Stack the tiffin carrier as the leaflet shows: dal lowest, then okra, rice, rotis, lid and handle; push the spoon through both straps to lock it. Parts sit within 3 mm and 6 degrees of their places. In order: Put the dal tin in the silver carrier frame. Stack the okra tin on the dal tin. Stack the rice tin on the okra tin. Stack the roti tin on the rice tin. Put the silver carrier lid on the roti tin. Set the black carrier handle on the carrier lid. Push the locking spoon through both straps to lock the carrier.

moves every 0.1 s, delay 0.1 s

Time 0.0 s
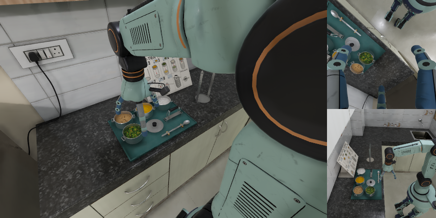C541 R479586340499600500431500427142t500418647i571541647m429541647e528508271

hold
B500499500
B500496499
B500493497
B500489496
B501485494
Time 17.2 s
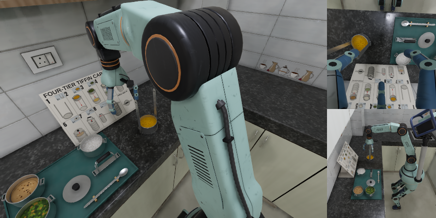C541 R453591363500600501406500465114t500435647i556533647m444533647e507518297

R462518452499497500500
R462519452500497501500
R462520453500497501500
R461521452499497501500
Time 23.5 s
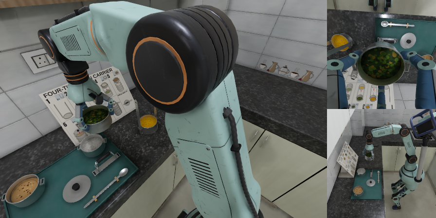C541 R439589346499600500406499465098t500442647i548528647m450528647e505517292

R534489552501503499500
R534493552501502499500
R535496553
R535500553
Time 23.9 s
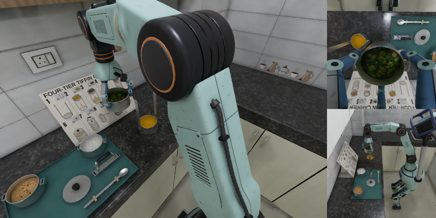C541 R453584368500600500405500470098t500442647i549527647m450528647e506519300

R533503550
R530506544
R524506536
R516504524
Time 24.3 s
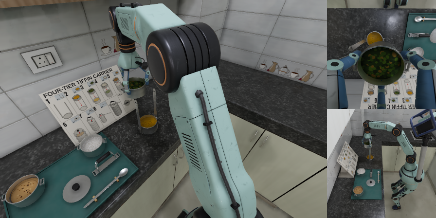C542 R469585391500600499405500470098t500442647i549527647m450528647e507527315

R508503513
R503501504
Rm529481495
hold
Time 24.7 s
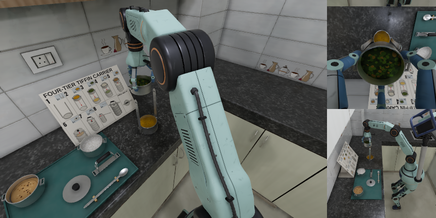C542 R472586396500600500405500470098t500442647i549527647m450528647e507529318

hold
R504502495
R509506491
R512512488
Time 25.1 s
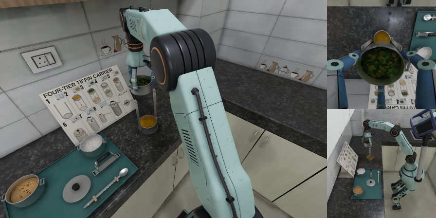C542 R473587396500600500405500470098t500442647i549527647m450528647e508528317

R511518489501500500500
R506521494
R502520498
R500517500
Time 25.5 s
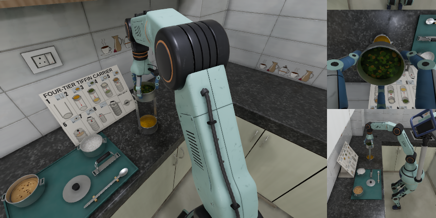C541 R477595392500600501405501470098t500442647i549527647m450528647e510524312

R500512500
R500505499
hold
hold
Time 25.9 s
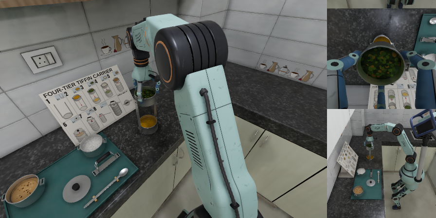C542 R477600392500600501405501470098t500442647i549527647m450528647e510524313

hold
R500507500
R500516500
R500528500
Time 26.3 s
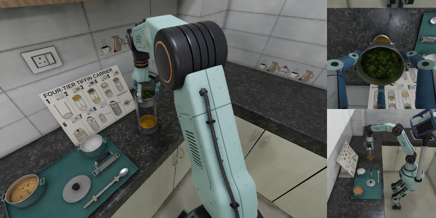C541 R477602392500600501405501470098t500442647i549527647m450528647e510524313

R500539500500499501500
R500546499
R500547499500500500500
R500543499
